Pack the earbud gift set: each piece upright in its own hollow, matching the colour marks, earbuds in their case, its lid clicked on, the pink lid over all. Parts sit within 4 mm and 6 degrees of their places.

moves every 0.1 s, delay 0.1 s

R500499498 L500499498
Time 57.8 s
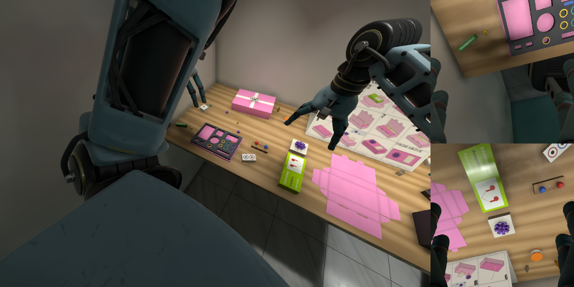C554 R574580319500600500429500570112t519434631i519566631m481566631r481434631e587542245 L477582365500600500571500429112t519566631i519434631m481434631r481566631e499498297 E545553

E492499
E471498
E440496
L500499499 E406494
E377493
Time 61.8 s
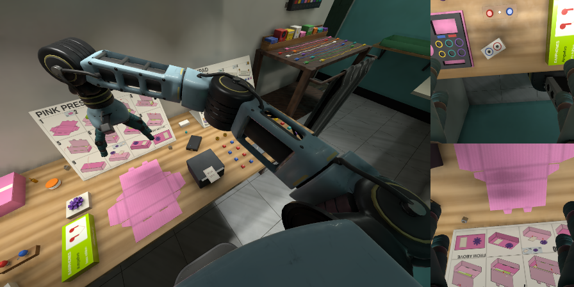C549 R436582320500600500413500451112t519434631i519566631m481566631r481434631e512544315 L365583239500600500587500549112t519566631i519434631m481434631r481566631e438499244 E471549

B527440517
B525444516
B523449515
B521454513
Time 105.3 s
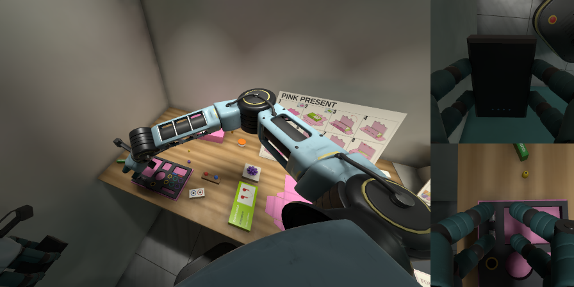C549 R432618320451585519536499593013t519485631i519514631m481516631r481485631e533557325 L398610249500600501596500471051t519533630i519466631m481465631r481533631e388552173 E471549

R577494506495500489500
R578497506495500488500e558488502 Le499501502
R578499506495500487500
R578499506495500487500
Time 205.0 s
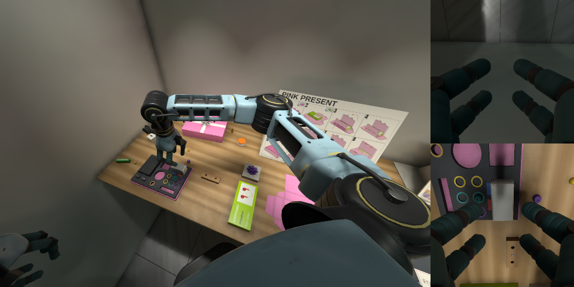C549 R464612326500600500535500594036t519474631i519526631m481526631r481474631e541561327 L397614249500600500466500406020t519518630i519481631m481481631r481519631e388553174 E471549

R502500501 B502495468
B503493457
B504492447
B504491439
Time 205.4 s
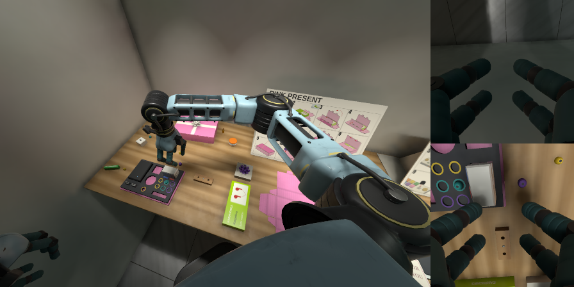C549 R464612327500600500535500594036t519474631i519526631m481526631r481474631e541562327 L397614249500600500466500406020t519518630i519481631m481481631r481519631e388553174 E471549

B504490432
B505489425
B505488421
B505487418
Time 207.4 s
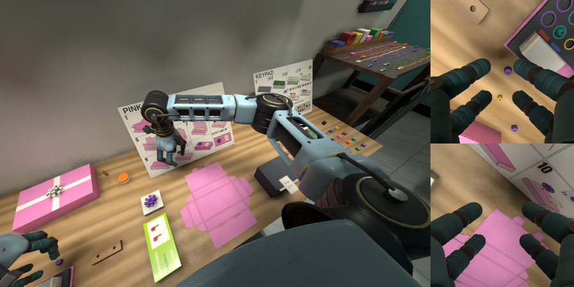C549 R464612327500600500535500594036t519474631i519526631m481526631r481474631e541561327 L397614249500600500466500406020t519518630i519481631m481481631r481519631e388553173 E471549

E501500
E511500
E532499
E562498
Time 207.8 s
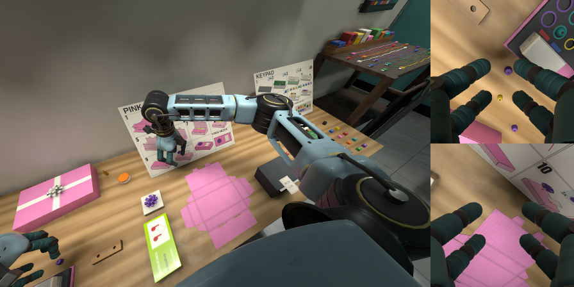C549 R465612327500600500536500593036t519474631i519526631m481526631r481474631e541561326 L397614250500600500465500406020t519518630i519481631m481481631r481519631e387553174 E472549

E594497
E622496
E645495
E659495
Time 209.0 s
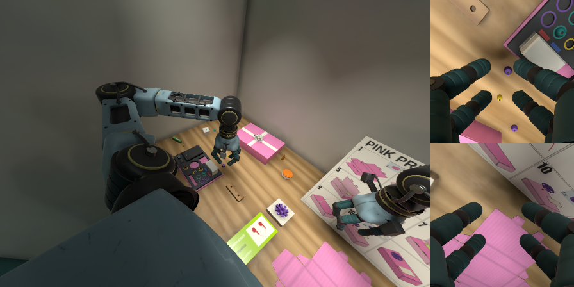C546 R599613274500600500596500473036t519474631i519526631m481526631r481474631e606563198 L516615334500600500403500526020t519518630i519481631m481481631r481519631e440554337 E556546

hold
hold
hold
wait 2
L493499504499503500500t500502500i500499500m500499500r500501500
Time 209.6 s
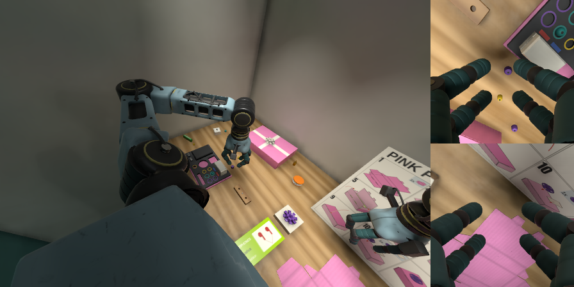C546 R602613269500600500595500468036t519474631i519526631m481526631r481474631e604563192 L522615334500600500405500532020t519518630i519481631m481481631r481519631e446554341 E560546

L486499511498507501500
L473498523495515503500
L463498532492522505500
L457497537490528506500
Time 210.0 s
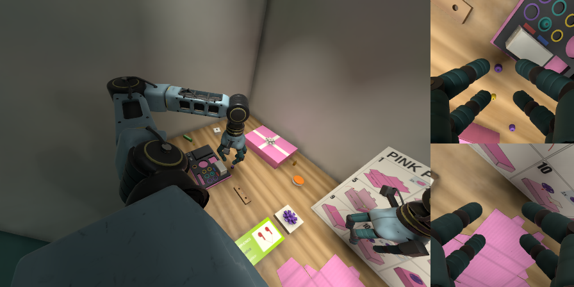C546 R602613269500600500595500468036t519474631i519526631m481526631r481474631e604563192 L516615338498600496409499542023t519520631i519481631m481481631r481519631e443551339 E560546

L456497538489532508500
L459497538489534510500
L462497536490535511500
L465497535492535512500
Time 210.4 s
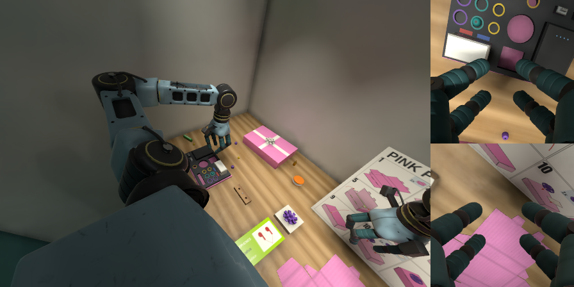C546 R602613269500600500595500468036t519474631i519526631m481526631r481474631e604563192 L501614352485598486431500572023t519520631i519480631m481481631r481520631e438547335 E560546

L466497533493535513500
L467498532495535514500
L468498531496535515500
L469499531498535515500
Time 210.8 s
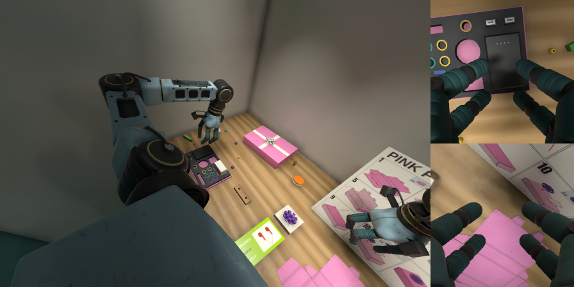C546 R602613269500600500595500468036t519474631i519526631m481526631r481474631e604563192 L489613363466593487466501594023t519520631i519480631m481480631r481520631e440549337 E560546

L470500531499536516500
L470502531501536516500
L469503531502536516500
L468507532504535515500
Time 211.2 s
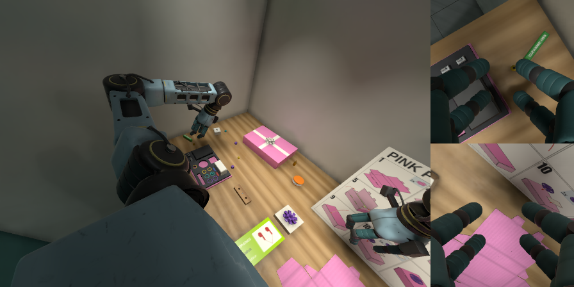C546 R602613269500600500595500468036t519474631i519526631m481526631r481474631e604563192 L478614375448585503507501600023t519520631i519480631m481480631r481520631e441549337 E560546

L467511532505535514500
L468520530507534513500e491492493
L471527527507531511500e492494494
L480528518506524508500
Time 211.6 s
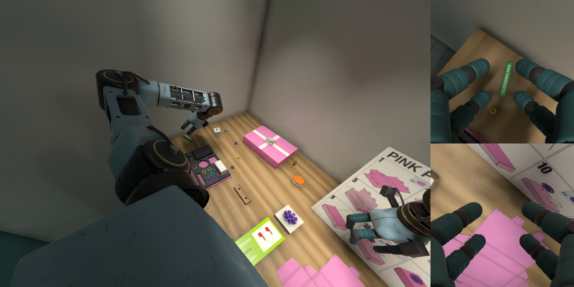C546 R602613269500600500595500468036t519474631i519526631m481526631r481474631e604563192 L466619387441575530546501589023t519520631i519480631m481480631r481520631e439546335 E560546

L489524510504516505500
L496515503503509503500
hold
hold
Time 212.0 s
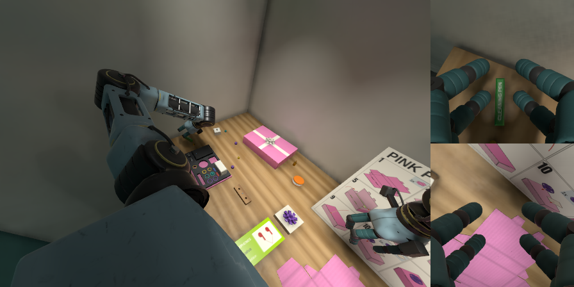C546 R602613269500600500595500468036t519474631i519526631m481526631r481474631e604563192 L462626391443570544561501579023t519520631i519480631m481480631r481520631e438546335 E560546

hold
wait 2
L500499498
L501498497
hold
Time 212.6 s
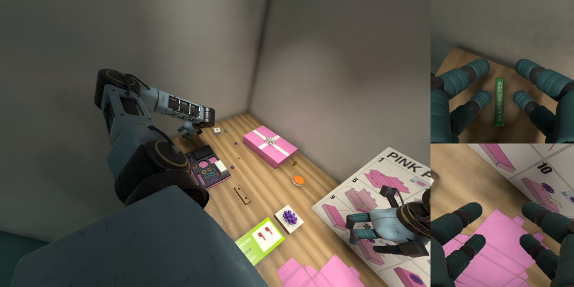C546 R602613269500600500595500468036t519474631i519526631m481526631r481474631e604563192 L462627391443569544562500579023t519520631i519480631m481480631r481520631e438546335 E560546

hold
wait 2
L498504499
L497508498
L497513498
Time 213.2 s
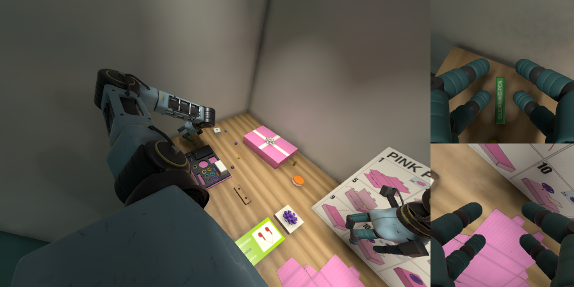C546 R602613269500600500595500468036t519474631i519526631m481526631r481474631e604563192 L462627391443569544562500579023t519520631i519480631m481480631r481520631e438546335 E560546

L498515498500499500500
L499513498
L499509498
L500504498
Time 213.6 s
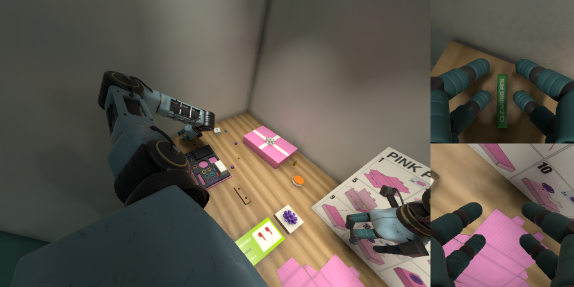C546 R602613269500600500595500468036t519474631i519526631m481526631r481474631e604563192 L462632390443569544561500579023t519520631i519480631m481480631r481520631e439548336 E560546

hold
L500500499
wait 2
Lt500496500i500504500m500505500r500495500
L500500499
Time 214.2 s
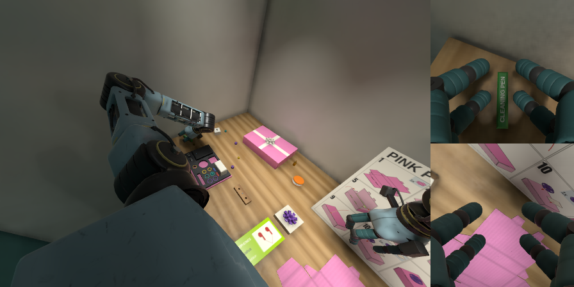C546 R602613269500600500595500468036t519474631i519526631m481526631r481474631e604563192 L462633390443569544561500579023t519520631i519480631m481480631r481520631e440549336 E560546

Li500504500m500505500r500495500
Lt500496500i500504500m500505500r500495500
Li500504500m500505500r500495500
Lt500496500i500504500m500505500r500495500
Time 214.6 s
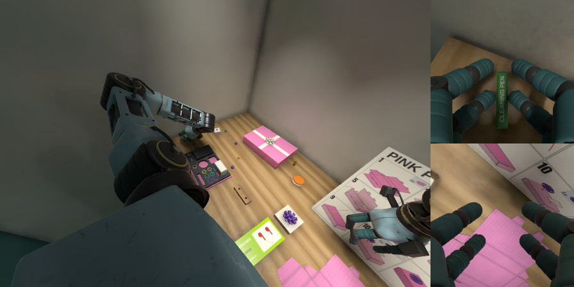C546 R602613269500600500595500468036t519474631i519526631m481526631r481474631e604563192 L462633390443569544561500579015t519516631i519485631m481486631r481514631e440549336 E560546

Lt500496501i500504501m500500499r500501500
Lt500496501i500504501m500500499r500501500
Lt500496500i500505500
Lt500494500i500506500
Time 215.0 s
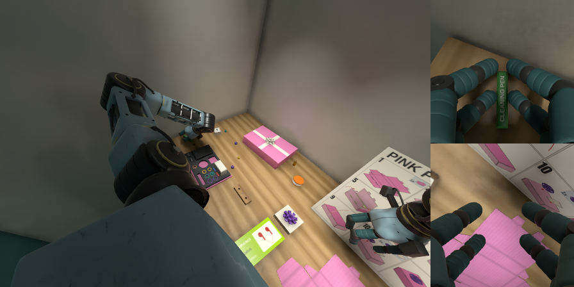C546 R602613269500600500595500468036t519474631i519526631m481526631r481474631e604563192 L462633390443569544561500579005t519511631i519489631m481487631r481514632e440549336 E560546

Lt500499499i500502499m500501500r500497499
L499498498t500497498i500505497m500506498r500492497
L499491497500498500500t500495497i500510495m500511496r500487495
L498483494500493500500t500493496i500511494m500513494r500487494
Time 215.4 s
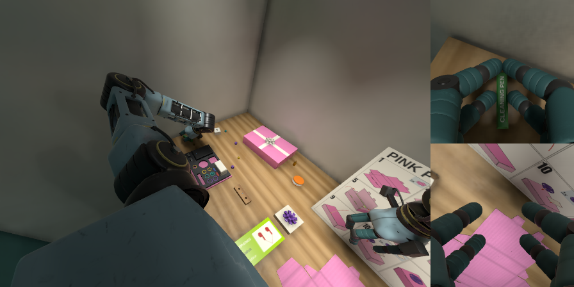C546 R602613269500600500595500468036t519474631i519526631m481526631r481474631e604563192 L462633390443569544561500579000t519507631i519493631m481487631r481513631e440549336 E560546

L496476483500483499500t500499500i500502499m500504499r500496499
L493475471500472500500
L491480461500463500500t500499500m500504499
L490486456500457501500r500495498
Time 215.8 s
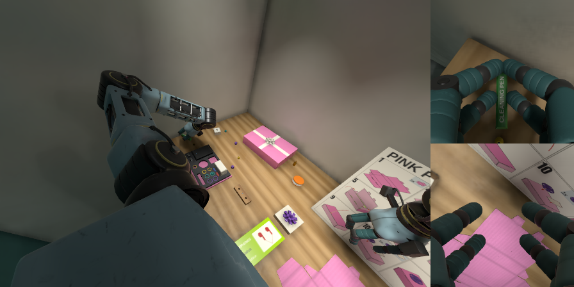C546 R602613269500600500595500468036t519474631i519526631m481526631r481474631e604563192 L461627385437570534547500588000t519507630i519494630m481487631r481512631e439547335 E560546

L490493455500454500500
L491496456500453501500
L493498458499453500500
L497498459499454500500
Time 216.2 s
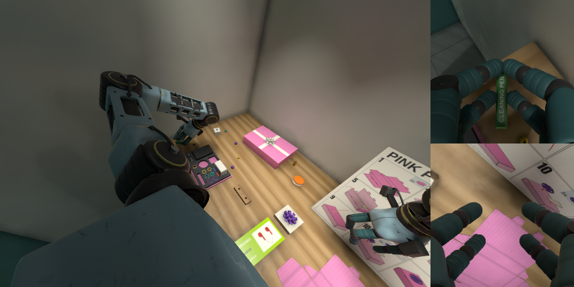C546 R602613269500600500595500468036t519474631i519526631m481526631r481474631e604563192 L457624370429570499498499600000t519507630i519494630m481487631r481512631e439548336 E560546

L502499461499454500500
L506499462499453501500
L510499463499453500500e494500496
L513499464499453500500
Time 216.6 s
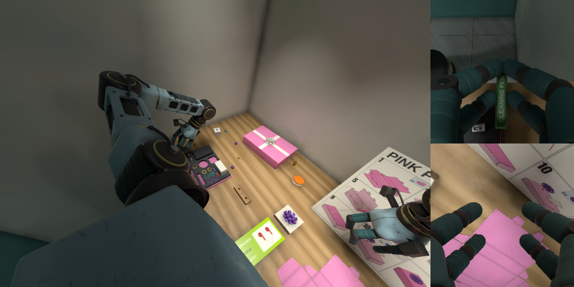C546 R602613269500600500595500468036t519474631i519526631m481526631r481474631e604563192 L458623356439570462447500585000t519507630i519494630m481487631r481512631e438547335 E560546

L517499466500453500500
L520499467500453500500
L524499468500453500500
L527499469499453499500
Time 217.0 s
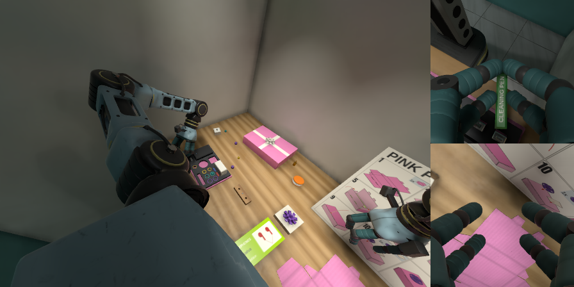C546 R602613269500600500595500468036t519474631i519526631m481526631r481474631e604563192 L464623344468570436411499545000t519507630i519494630m481487631r481512631e435545332 E560546

L530499469499453499500
L533499469499454499500
L536499469500456499500
L538500470500460499500
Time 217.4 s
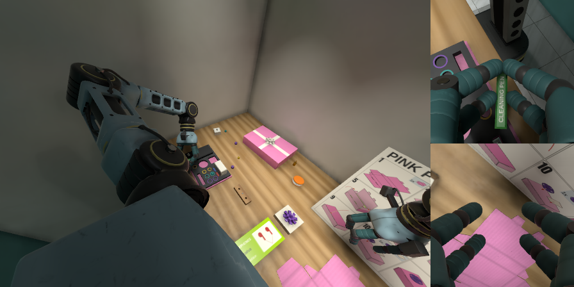C546 R602613269500600500595500468036t519474631i519526631m481526631r481474631e604563192 L475624333505570429400500492000t519507630i519494630m481487631r481512631e430540327 E560546

L532500476500468499500
L524501482499478499500
L513501490499487500500
L506501495
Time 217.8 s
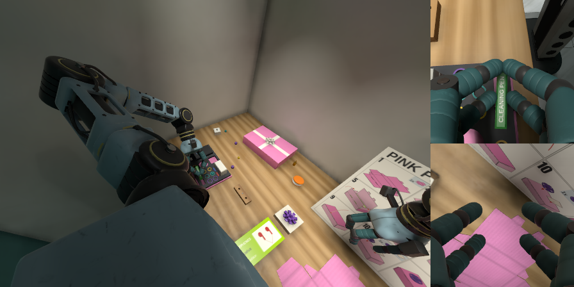C546 R602613269500600500595500468036t519474631i519526631m481526631r481474631e604563192 L487624325533570436411500454000t519507630i519494630m481487631r481512631e426536321 E560546

L502500497500498500500
L500499498
hold
hold
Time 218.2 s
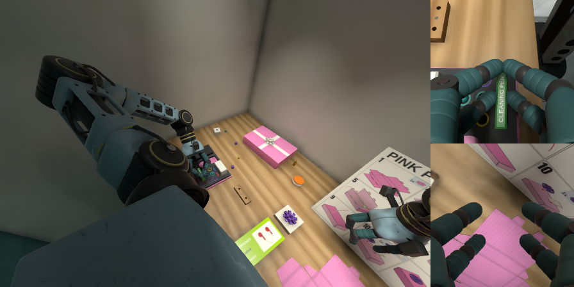C546 R602613269500600500595500468036t519474631i519526631m481526631r481474631e604563192 L489624324536570438413500450000t519507630i519494630m481487631r481512631e425535320 E560546

hold
L500505498500499500500
L500509496500498500500
L500512496
L500510497
